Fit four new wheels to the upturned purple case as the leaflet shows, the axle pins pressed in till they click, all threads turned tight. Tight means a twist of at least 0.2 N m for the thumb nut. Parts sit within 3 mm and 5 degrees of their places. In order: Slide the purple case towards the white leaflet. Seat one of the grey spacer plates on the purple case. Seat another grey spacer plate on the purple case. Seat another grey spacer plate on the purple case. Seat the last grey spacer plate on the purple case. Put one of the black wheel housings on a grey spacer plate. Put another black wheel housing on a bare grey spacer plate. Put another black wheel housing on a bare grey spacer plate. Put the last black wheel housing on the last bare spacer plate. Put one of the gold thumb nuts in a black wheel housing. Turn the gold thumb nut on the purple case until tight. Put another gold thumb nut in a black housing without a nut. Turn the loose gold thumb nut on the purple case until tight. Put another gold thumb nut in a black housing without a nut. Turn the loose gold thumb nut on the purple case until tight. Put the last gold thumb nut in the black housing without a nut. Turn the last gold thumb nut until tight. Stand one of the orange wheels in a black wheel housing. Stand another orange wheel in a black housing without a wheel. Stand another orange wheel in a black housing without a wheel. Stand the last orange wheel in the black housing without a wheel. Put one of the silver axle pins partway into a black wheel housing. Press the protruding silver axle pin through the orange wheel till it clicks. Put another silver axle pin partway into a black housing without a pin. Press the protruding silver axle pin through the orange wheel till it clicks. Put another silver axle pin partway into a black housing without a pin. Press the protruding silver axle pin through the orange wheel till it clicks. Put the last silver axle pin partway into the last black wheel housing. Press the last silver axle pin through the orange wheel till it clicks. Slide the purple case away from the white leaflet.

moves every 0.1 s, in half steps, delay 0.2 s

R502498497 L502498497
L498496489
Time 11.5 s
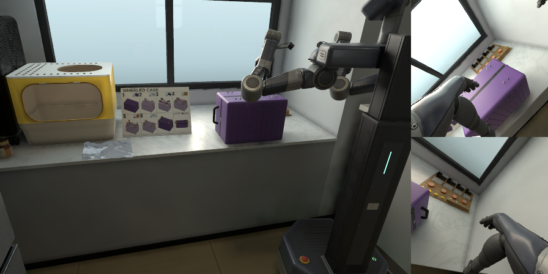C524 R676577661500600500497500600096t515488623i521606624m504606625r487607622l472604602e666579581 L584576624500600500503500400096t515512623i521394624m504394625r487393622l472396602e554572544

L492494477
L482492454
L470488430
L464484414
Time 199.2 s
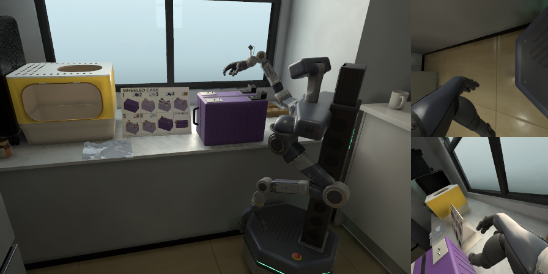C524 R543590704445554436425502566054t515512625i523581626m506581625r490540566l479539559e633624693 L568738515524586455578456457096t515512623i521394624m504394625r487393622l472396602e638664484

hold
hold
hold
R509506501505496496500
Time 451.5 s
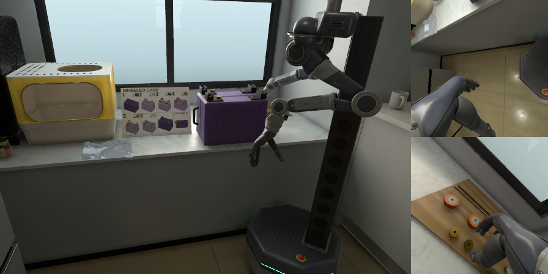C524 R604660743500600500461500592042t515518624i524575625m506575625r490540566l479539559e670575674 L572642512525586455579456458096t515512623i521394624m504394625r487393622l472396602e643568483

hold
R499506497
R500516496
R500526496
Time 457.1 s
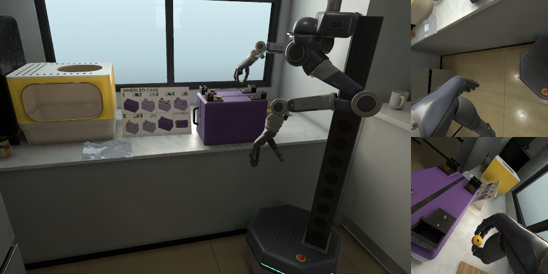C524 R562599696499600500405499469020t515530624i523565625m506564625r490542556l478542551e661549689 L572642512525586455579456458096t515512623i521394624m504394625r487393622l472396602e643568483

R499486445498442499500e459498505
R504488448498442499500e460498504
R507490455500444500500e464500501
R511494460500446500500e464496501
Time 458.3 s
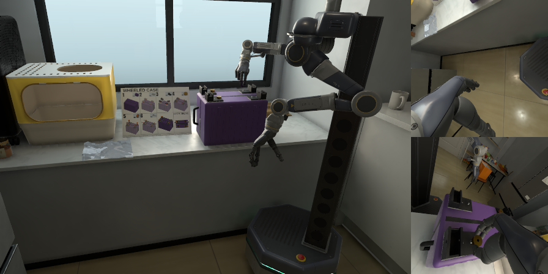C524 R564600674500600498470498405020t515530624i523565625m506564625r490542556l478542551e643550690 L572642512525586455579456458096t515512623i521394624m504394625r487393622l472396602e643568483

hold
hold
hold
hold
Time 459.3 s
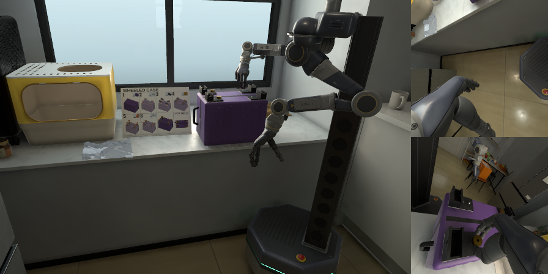C524 R564602673500600498470498405020t515530624i523565625m506564625r490542556l478542551e644551689 L572642512525586455579456458096t515512623i521394624m504394625r487393622l472396602e643568483

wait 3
R501500498
R501504498
R501504498
R501502498
R501502498
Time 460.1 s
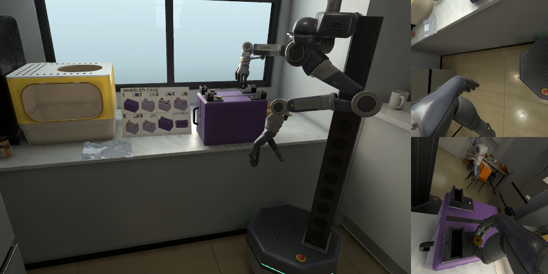C524 R564603673500600498470498405020t515530624i523565625m506564625r490542556l478542551e643552689 L572642512525586455579456458096t515512623i521394624m504394625r487393622l472396602e643568483

R501502498
R501502498
R501502498
R501502498
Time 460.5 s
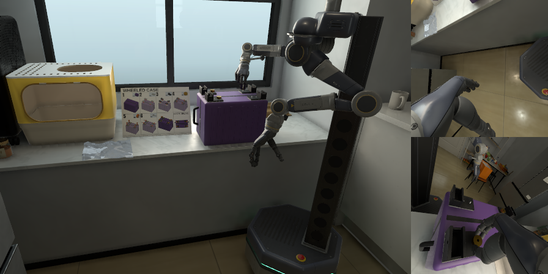C524 R564603673500600498470498405020t515530624i523565625m506564625r490542556l478542551e643552689 L572642512525586455579456458096t515512623i521394624m504394625r487393622l472396602e643568483

R501502498
Rt499509498r500501500
hold
hold
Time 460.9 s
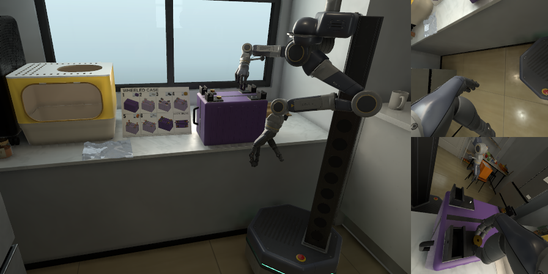C524 R564604673500600498470498405020t515530624i523565625m506564625r490542556l478542551e643553689 L572642512525586455579456458096t515512623i521394624m504394625r487393622l472396602e643568483

hold
R501496498
hold
hold
R501498498
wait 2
R501498498500510500500t501512496i500494498m500493497
R501498498500520500500t501517494i499492497m499491496e518498502
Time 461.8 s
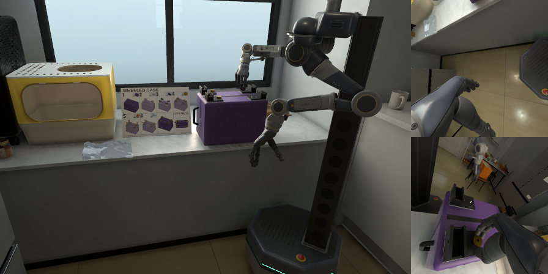C524 R564604673500600498470498405020t515530624i523565625m506565625r490543556l478542551e643553689 L572642512525586455579456458096t515512623i521394624m504394625r487393622l472396602e643568483

R501498498502530501500t501518494m499490496
R501498498502540501500t502519494i499492498m499490496
R502496497500548500500i499491498
R501498498500550500500t501515496i499493498m500491497e547502496
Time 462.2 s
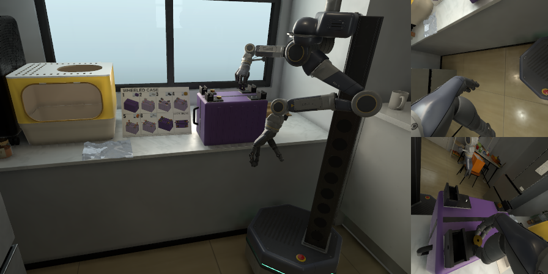C524 R564604673500600499450499414019t515530623i524564624m506564625r490543556l478542551e650553689 L572642512525586455579456458096t515512623i521394624m504394625r487393622l472396602e643568483

R501498498500550500500t501513496i499494498m500492497r500501499
R502498497500550500500t501514496
R502498497499552502500
R501498498499552502500e538490495
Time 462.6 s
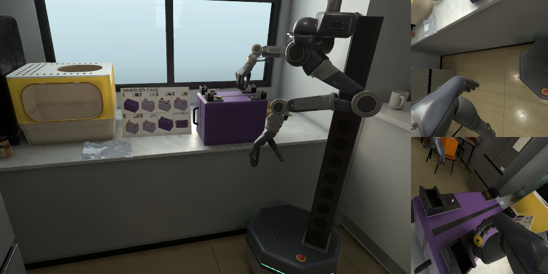C524 R564604673500600499418499443019t514530624i524564625m506564625r490543556l478542551e660554688 L572642512525586455579456458096t515512623i521394624m504394625r487393622l472396602e643568483

R501498498500550500500t502515496
R502498497500550500500
R502498497500550500500
R502498497500550500500
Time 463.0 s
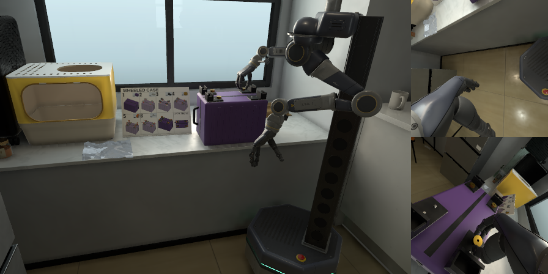C524 R564604673499600499404498473019t515530624i524564625m506564625r490543556l478542551e666552687 L572642512525586455579456458096t515512623i521394624m504394625r487393622l472396602e643568483

R500498496500552500500t502516495i498493498
R500498496500552500500t502517495i498492498m500491497
R500500496500552500500t502519494i498491498m500490496
R499500497500552500500e480522497
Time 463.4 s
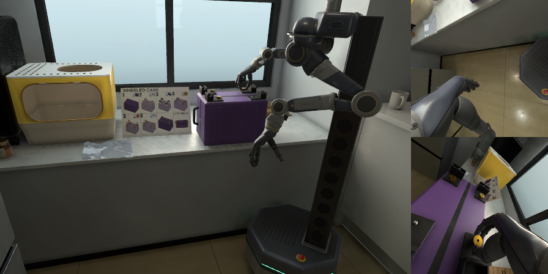C524 R564604673499600500401499511019t515530624i523564625m506564625r490543556l478542551e668552686 L572642512525586455579456458096t515512623i521394624m504394625r487393622l472396602e643568483

R499498497500552500500
R501498498500550500500t503518494
R499500497500550500500t502517495i499492497
R499500497501552498500t502516495m500491496
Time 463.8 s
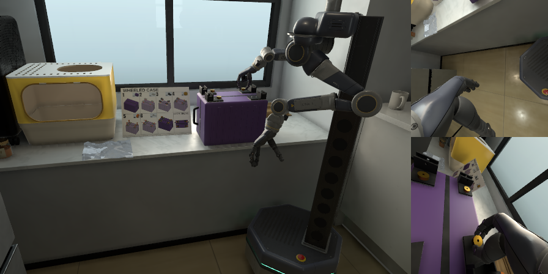C524 R564604672498600500412498547019t514530624i523564625m506564625r490543556l478542551e664558685 L572642512525586455579456458096t515512623i521394624m504394625r487393622l472396602e643568483

R499498497501552498500t502513496i499494498m500492497e446520500
R499498497501552498500t502515495i499493498
R499500497500550500500t502517495m500491497
R502500497500548500500t503518495i499492498e446516493
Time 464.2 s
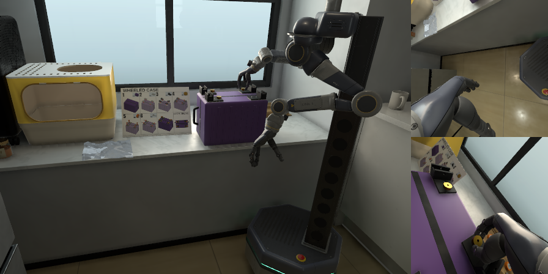C524 R564604672498600501436498577019t514530624i523564625m506564625r490543556l478542551e653564685 L572642512525586455579456458096t515512623i521394624m504394625r487393622l472396602e643568483

R502498497499538497500t503519494m500490496
R499500497499526497500t503517495
R501500498500514500500t502516495m500490496
Rt503515496i499493498
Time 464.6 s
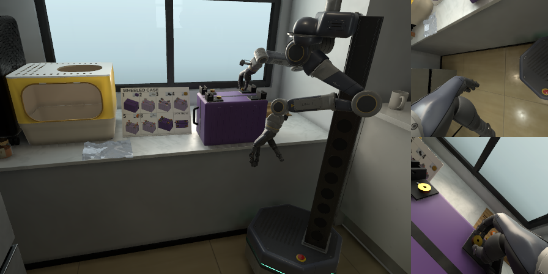C524 R564604672499600501460499592019t515530624i524564625m506564625r490543556l478542551e644567683 L572642512525586455579456458096t515512623i521394624m504394625r487393622l472396602e643568483

Rt503514496m500491497
Ri499494498m500492497
Rt501510498i499495499m500494498
Rt500504499i500498499m500498499
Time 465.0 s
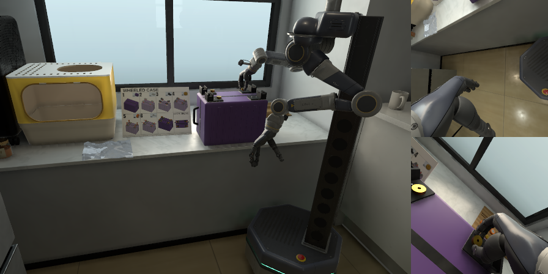C524 R564604672499600501462498593019t515530624i524564625m507564625r490543556l478542551e643567683 L572642512525586455579456458096t515512623i521394624m504394625r487393622l472396602e643568483

R499498497501496498500t500499500i500501500m500501500
R499498497500490500500t500498500i500502500m500502500
R501496498500480500500t500497500i500503500m500503500
R503496499500456500500i500503500e549480512
R503496499500432500500
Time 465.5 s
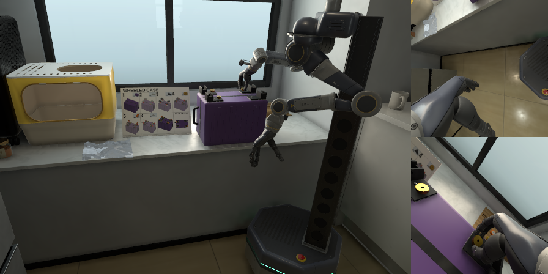C524 R564604672499600501455498589024t515527624i524566625m507567625r490543556l478542551e646566683 L572642512525586455579456458096t515512623i521394624m504394625r487393622l472396602e643568483

R504496498500418500500t500499500r500499501l500499501
R503494499500412500500t500499500r500499502e580454507
R502494501499412502500m500501500r500498506l500498505
R500494500499416502500r500499504l500499504
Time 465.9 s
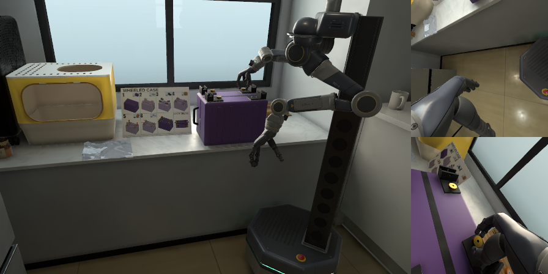C524 R564603672499600501414499550028t515526624i524568625m507568625r490542557l478541552e661559686 L572642512525586455579456458096t515512623i521394624m504394625r487393622l472396602e643568483

R500494500499420502500r500497504
R499494502499424502500r500498503l501500502
R499496502499428502500r500499503
R500498500499426502500r500500502l500500502
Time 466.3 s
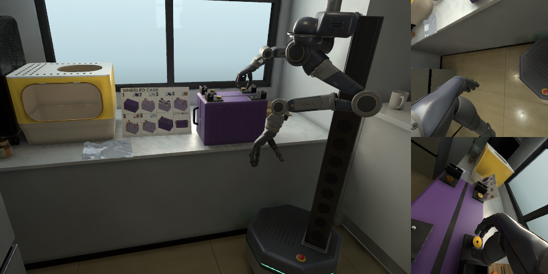C524 R564603672499600500400499492028t515525624i524568625m507569625r490539562l478540556e667549688 L572642512525586455579456458096t515512623i521394624m504394625r487393622l472396602e643568483

R500500500500420500500r500500502l500500502
R500502500500412500500r500500502
R501504498500408500500r500501501
R503504499500408500500r500501501l500500501e419494509
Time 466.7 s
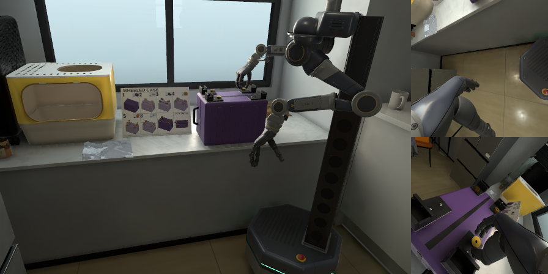C524 R564603673500600499422499437028t515525624i524568625m507569625r490539565l478540558e659552688 L572642512525586455579456458096t515512623i521394624m504394625r487393622l472396602e643568483

R503502499500408500500
R500500500500408500500
R499500497500408500500l501499500e400476495
R499500497502410501500
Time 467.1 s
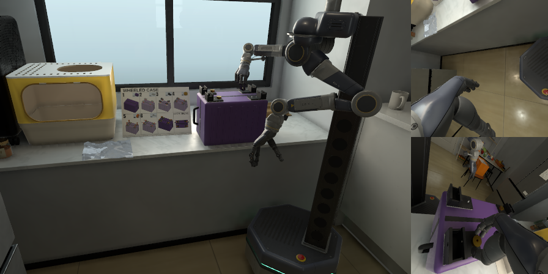C524 R564604673500600498480498402028t515525624i524568625m507569625r490540566l478540559e640551689 L572642512525586455579456458096t515512623i521394624m504394625r487393622l472396602e643568483

R501498498502428501500
R501498498501450498500
R502500501501472498500
hold
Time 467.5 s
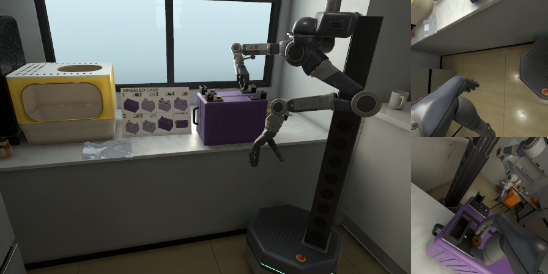C524 R564604673501600498533498406028t515525624i524568625m507569625r490540566l479539559e625547687 L572642512525586455579456458096t515512623i521394624m504394625r487393622l472396602e643568483

hold
R501498498
Rt500503500i500497500m500496500
R501500498t500505500i500496500m500495500
R501502498502504501500i500496500m500495500
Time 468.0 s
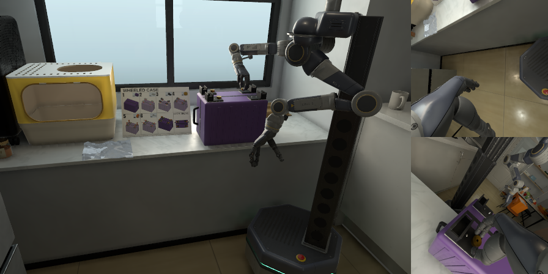C524 R564604673501600498538498407028t515525624i524568625m507569625r490540566l479539559e623546687 L572642512525586455579456458096t515512623i521394624m504394625r487393622l472396602e643568483

R503502499500518500500t501504499m500498499e516500505
R503502499500534500500t501512496i499494498m499495497r500500497l500501498
R503502499500558500500t503520493i498491497m499491496l500500497
R504502500500580500500t503521493i498490497r500500497e583518514
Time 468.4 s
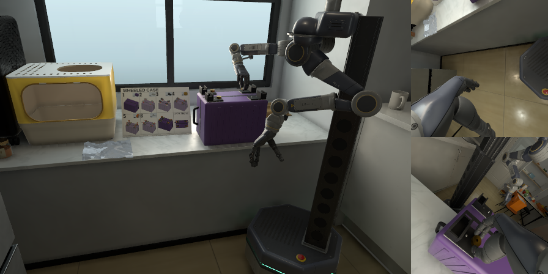C524 R564604673501600499529498404021t514529624i524565625m507565625r490540566l479539559e627547688 L572642512525586456579456458096t515512623i521394624m504394625r487393622l472396602e643568483

R506500499500590500500m500491497r500500497l501500498
R504500498500592500500i498490497r500500497l501501498
R504500498499594502500r500500497l501501498e598518497
R504500498501594503500r500500497l500500498
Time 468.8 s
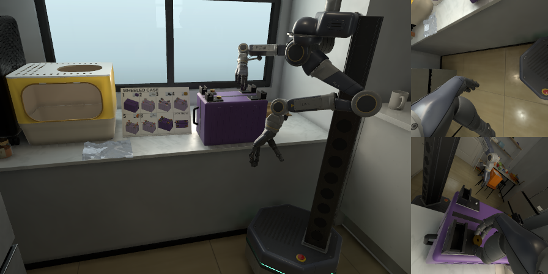C524 R564604673501600499470499405019t514531623i524564625m506564625r490540562l479539556e645552689 L572642512525586456579456458096t515512623i521394624m504394625r487393622l472396602e643568483

R502500497502592501500
R502500497500588500500r500501497l500500498e566488492
R502500497500580500500
R502500497500572500500
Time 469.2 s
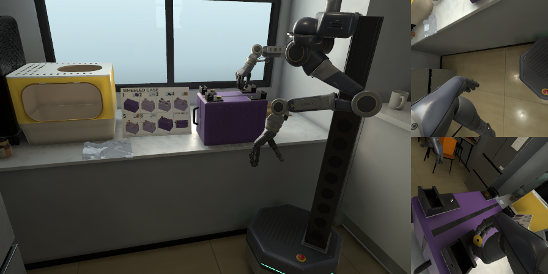C524 R564604673499600499412499453019t514531624i523564625m506564625r491540558l479540553e663551688 L572642512525586455579456458096t515512623i521394624m504394625r487393622l472396602e643568483

R502500497500568500500r499501499l500501499
R502502497500566500500
R502502497500566500500
R500502496501568498500r500502499l500501499
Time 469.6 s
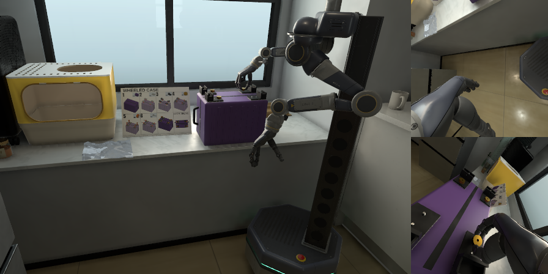C524 R564604673499600499400499497019t514531623i523565625m506564625r490541557l479540552e668548687 L572642512525586455579456458096t515512623i521394624m504394625r487393622l472396602e643568483

R500502496501576498500e462540498
R500500496500584500500
R500500496500590500500
R499502497501590498500e406544492
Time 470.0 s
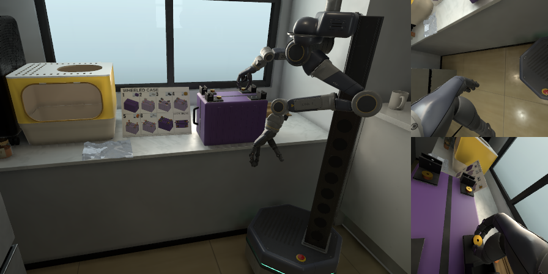C524 R564604673498600500413499549019t514531623i523565625m506564625r490543556l478542551e661557686 L572642512525586455579456458096t515512623i521394624m504394625r487393622l472396602e643568483

R499500497501574498500
R499500497501554498500
R501500498501530498500
R501500498
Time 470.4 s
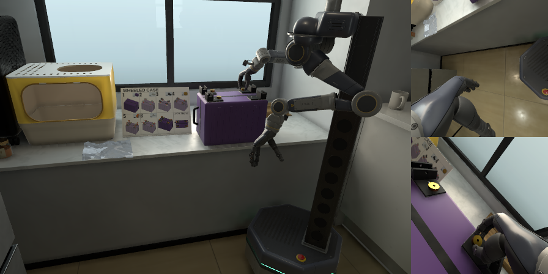C524 R564604672498600501454498589019t514531623i523564625m506564625r490543556l478542551e645564684 L572642512525586455579456458096t515512623i521394624m504394625r487393622l472396602e643568483

hold
R501500498499500497500
hold
hold
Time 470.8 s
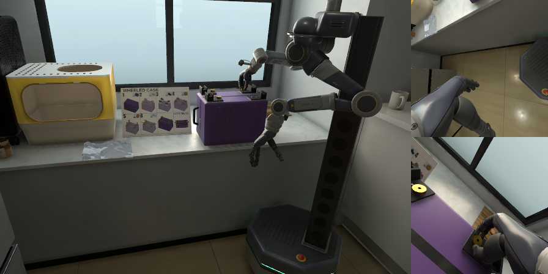C524 R564604672498600501462498593019t514531623i523564625m506564625r490543556l478542551e643565684 L572642512525586455579456458096t515512623i521394624m504394625r487393622l472396602e643568483

Rt503516495i499492497m500492497
R501500498500498500500t501506498i500497499m500497499
R501498498500490500500t500499500i500501500m500501500
R501496498500478500500t500498500i500502500m500502500e521486508
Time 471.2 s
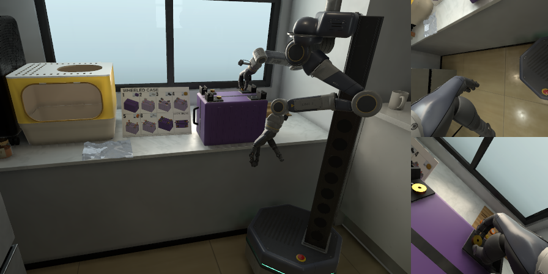C524 R564604672499600501462499592019t514530624i524565625m506564625r490543556l478542551e644565684 L572642512525586455579456458096t515512623i521394624m504394625r487393622l472396602e643568483

R501496498500454500500t500497500i500503500m500503500
R503496499500432500500t500498500e575468511
R504496498500416500500i499500500
R503494499500410500500t500499500i500499500r500499501l500500501e580450507
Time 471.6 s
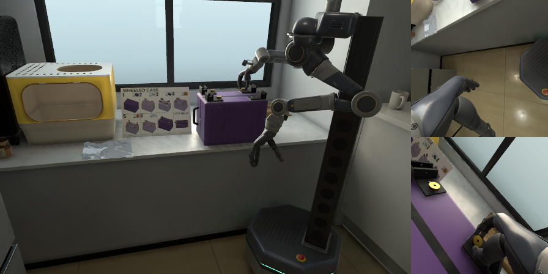C524 R564604672499600500428499570026t514527624i524568625m506568625r490543556l478542551e653560686 L572642512525586455579456458096t515512623i521394624m504394625r487393622l472396602e643568483

R500494500499412502500i500500501m500501500r500498504l500499504
R500492500499418502500i500501500
R500494500499424502500i500501500r500499504l501499503
R499496502499428502500t501499501r500499504l501498503
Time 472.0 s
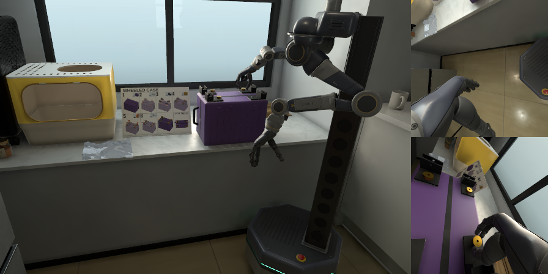C524 R564603672500600500402500520027t514526624i524568625m506568625r490541559l478541554e666549688 L572642512525586455579456458096t515512623i521394624m504394625r487393622l472396602e643568483

R499496502499430502500r500499505l501499504
R500496500499428502500
R500500500499420502500l500500502
R500502500500412500500r500500501
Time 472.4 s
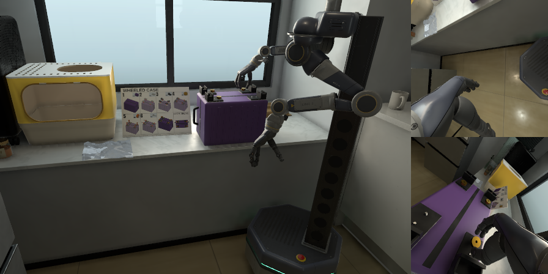C524 R564603673499600499406499467028t515525624i524568625m506569625r490540564l479539558e665547688 L572642512525586456579456458096t515512623i521394624m504394625r487393622l472396602e643568483

R503504499500408500500r500500501l500500501e429510508
R503506499500408500500
R501504498500406500500
R501500498500406500500e401484500
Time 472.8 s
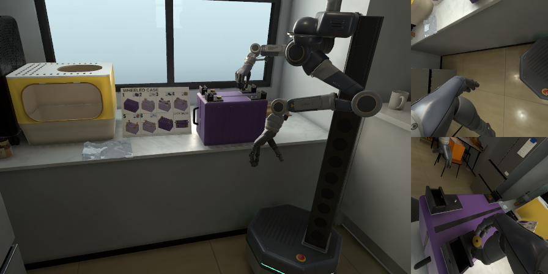C524 R564604673500600498447499415028t515525625i524568625m506569625r490540566l479539559e651550690 L572642512525586455579456458096t515512623i521394624m504394625r487393622l472396602e643568483

R500498500502408501500
R500498500502410501500e406474489
R499498497501426498500
R501500498501448498500
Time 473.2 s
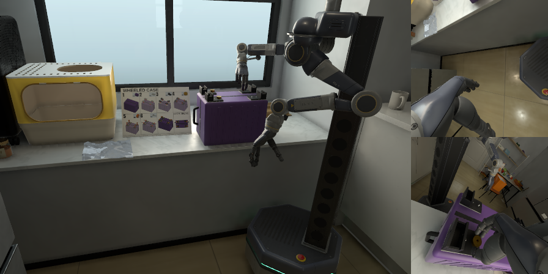C524 R564604673500600498514498401028t515525625i524568625m506569625r490540566l479539559e631547689 L572642512525586455579456458096t515512623i521394624m504394625r487393622l472396602e643568483

R503500499502472501500
hold
hold
R501500498501500498500
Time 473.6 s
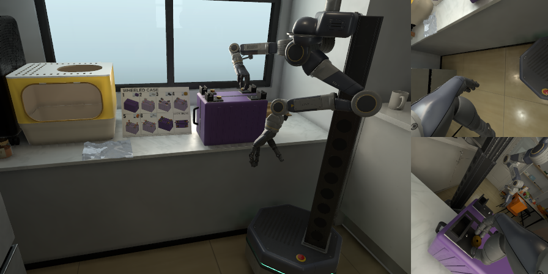C524 R564604673501600498538498407028t515525625i524568625m506569625r490540566l479539559e624545687 L572642512525586456579456458096t515512623i521394624m504394625r487393622l472396602e643567483

hold
hold
hold
hold
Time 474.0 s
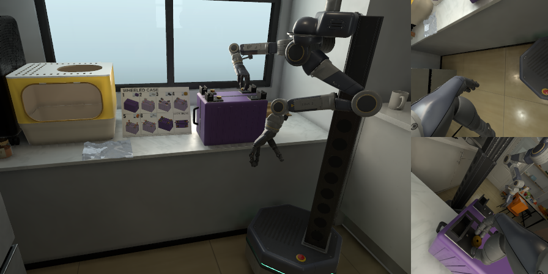C524 R564604673501600499538498407028t515525625i524568625m506569625r490540566l479539559e623545687 L572642512525586455579456458096t515512623i521394624m504394625r487393622l472396602e643567483

hold
R503500499
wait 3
Rt500505500i500496500m500496500
R501500498500504500500
R501500498500516500500i500496500m500496500
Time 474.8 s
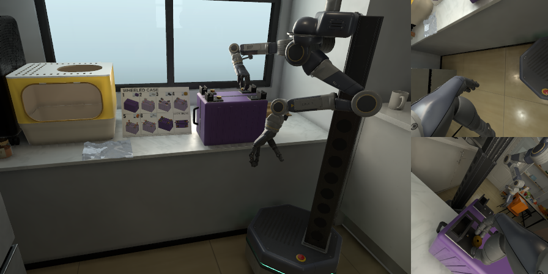C524 R564604673501600499538498407026t515526625i524567625m506568625r490540566l479539559e623545687 L572642512525586455579456458096t515512623i521394624m504394625r487393622l472396602e643567483

R504502498500530500500t501505499i500499500m500499500e528506508
R504502498502552501500t502514496i499496499m500496498r500500498l500500498
R503500499502572501500t503522492i499492497m500492496r500500497l501500497e574518513
R504500498499584502500t503522492i499491497m500491496r500500497e587518511
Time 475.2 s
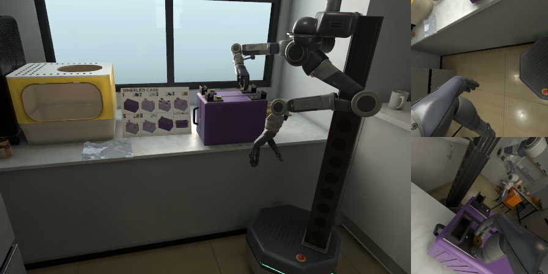C524 R564604673501600499515499401021t514529624i524565625m506566625r490540565l479539559e630547688 L572642512525586456579456458096t515512623i521394624m504394625r487393622l472396602e643568483

R504500498499588502500t503522493i499490497m500489496r500500497l501501497
R504498498500588500500t503521493i498490497r500500497e592514500
R502498497500586500500m499488496r500500497l500500498
R502500497500584500500r500500497l500500498e580502493
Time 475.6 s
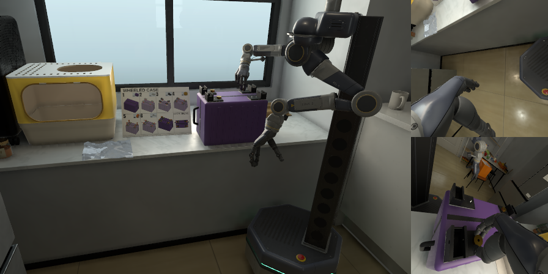C524 R564605673500600499453499412019t514531624i524564625m507566625r490540561l479540555e649550690 L572642512525586455579456458096t515512623i521394624m504394625r487393622l472396602e643568483

R502498497499582502500
R502498497502574501500t505521493m500489496r500501498l500501498
R501498498502568501500e539472498
R501500498500564500500
